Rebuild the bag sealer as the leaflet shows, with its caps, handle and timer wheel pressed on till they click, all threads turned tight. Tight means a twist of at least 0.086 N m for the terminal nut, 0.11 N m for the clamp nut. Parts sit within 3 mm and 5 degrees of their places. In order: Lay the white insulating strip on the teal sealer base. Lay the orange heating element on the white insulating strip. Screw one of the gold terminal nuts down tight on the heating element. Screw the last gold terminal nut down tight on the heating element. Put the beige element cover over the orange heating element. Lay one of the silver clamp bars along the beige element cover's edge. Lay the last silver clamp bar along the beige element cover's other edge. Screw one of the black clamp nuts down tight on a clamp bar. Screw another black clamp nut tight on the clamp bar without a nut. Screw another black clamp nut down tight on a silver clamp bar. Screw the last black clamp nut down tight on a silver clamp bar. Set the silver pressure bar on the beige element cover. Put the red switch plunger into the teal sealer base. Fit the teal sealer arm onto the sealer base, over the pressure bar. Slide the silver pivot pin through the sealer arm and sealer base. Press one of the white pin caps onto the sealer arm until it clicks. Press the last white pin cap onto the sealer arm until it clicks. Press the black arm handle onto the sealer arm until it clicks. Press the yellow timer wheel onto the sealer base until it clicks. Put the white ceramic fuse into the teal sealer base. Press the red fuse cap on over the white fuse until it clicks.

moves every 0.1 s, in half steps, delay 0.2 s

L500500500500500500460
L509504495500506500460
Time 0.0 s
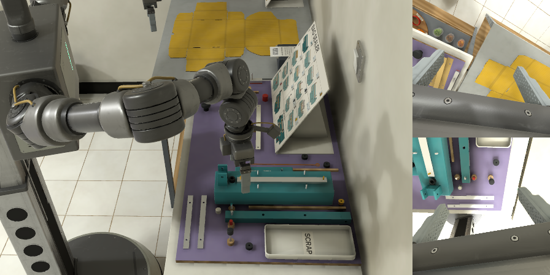C540 R510727483500600500520500402110e469641440 L436721678500600500480500598110e380626688

L523512490500518500460
L548524479502536499460
L578536467500558497460
L601548458500574497460
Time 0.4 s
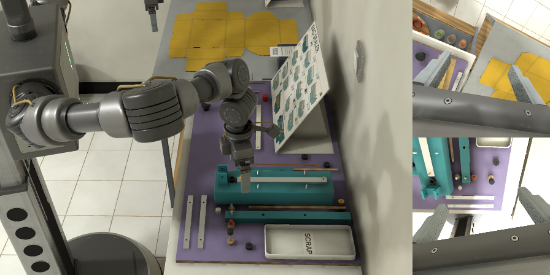C540 R509727483500600500520500402110e469641440 L439723677500600500488500599083e383626688

L611552451500580497467
L613554450500584494500e612538464
L614554449499586493500e605550465
L610554453498584494500e598556463
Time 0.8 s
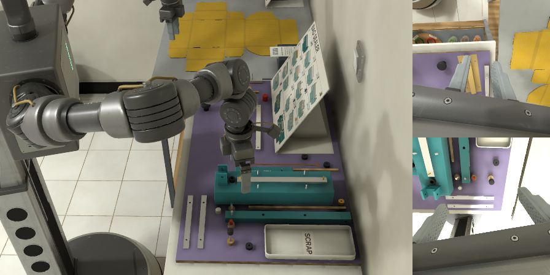C540 R510728483500600500520500402110e469641440 L460733668501600500539499592028e404627681

L605550454499580496500e591556458
L586540462497564497500e569560472
L561528473497546497500e543556489
L534514487499524496500e520540501
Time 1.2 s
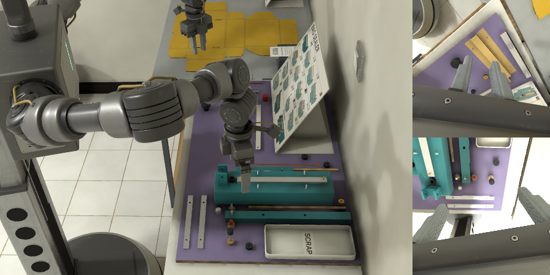C540 R510727483500600500520500402110e469641440 L482743659503600497583499555028e425638673

L512506495500510497500e505518503
Le500506503
hold
hold
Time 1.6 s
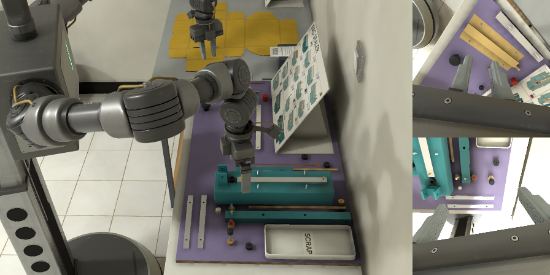C540 R510727483500600500520500402110e469641440 L488746656504600496591498542028e431647671

B500500499
B500500491
B500500478
R497500497 L500498497 B500500463
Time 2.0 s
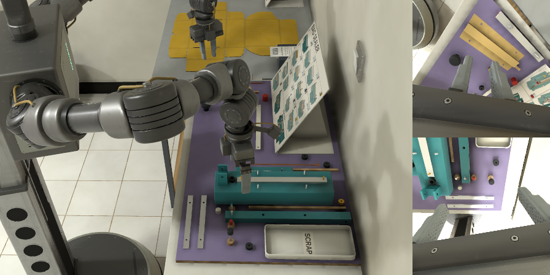C540 R510728483500600500520500402110e469641440 L488746656504600496591498542028e431647671

B500500450
R499502493 L502498493 B500500439
R499500496 B500500429
L500500497 B500500425
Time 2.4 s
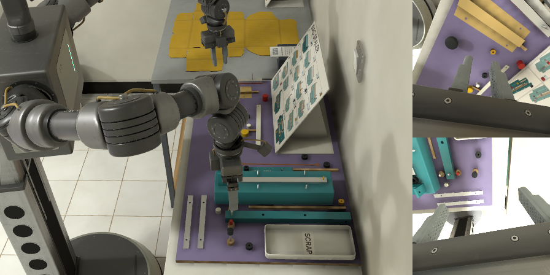C540 R501727466500600500508500400110e459641430 L500746640503600495595498531028e443647664

R499498498 B500500423
B500500426
B500500430
B500500438
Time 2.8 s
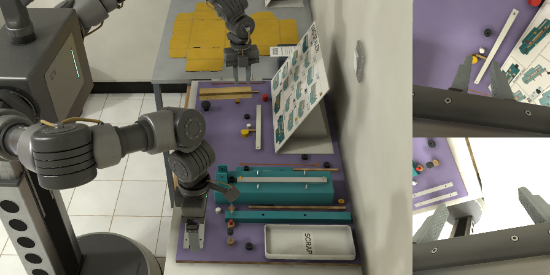C540 R481727437500600500486500401110e433641412 L519746607502600495600498509028e467647643

B500500448
R501498504 B500500459
L500500506 B500500474
B500500489
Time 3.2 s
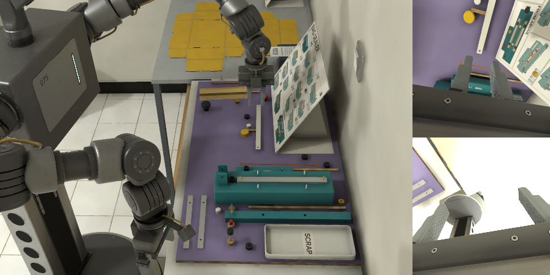C540 R462728418500600500470500405110e407641401 L527746579501600495600498492028e484647622

R502500506 L500500506
hold
L500500503
hold
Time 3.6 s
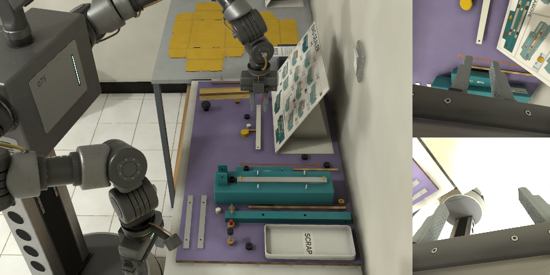C540 R458727415500600500467500406110e401641399 L528746574501600495599498489028e488647617

hold
hold
hold
hold
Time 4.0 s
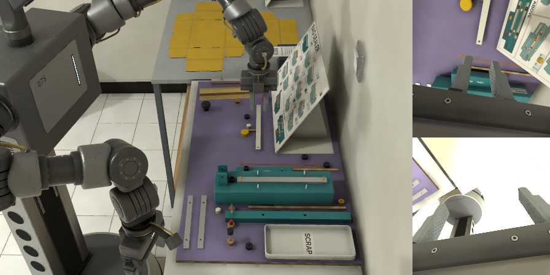C540 R458728415500600500467500406110e401641399 L528746575501600495599498489028e488647617

R509504513500492500460 L484500506500502500500
R521512527500480500460 L464500510503506500500
R540522550500460503460 L435500517506512500500
R557530572500444503460 L419500522507516502500
